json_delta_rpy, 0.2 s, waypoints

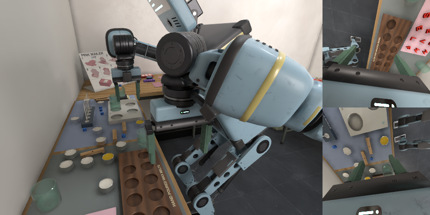R 407 -26 155, 0 -1 -100, -100 0 0, 70. L 344 389 164, 0 0 -100, 100 -1 0, 110. Base. Camera 467 688 408, -25 -88 -40, -96 28 -2

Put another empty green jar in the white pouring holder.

{"right": {"position": {"x": -12.3, "y": 47.8, "z": -13.1}, "rotation": {"roll": 0.2, "pitch": 0.0, "yaw": 0.0}}, "left": {"position": {"x": -0.1, "y": 0.1, "z": -0.1}, "rotation": {"roll": -0.1, "pitch": 0.0, "yaw": 0.0}}}
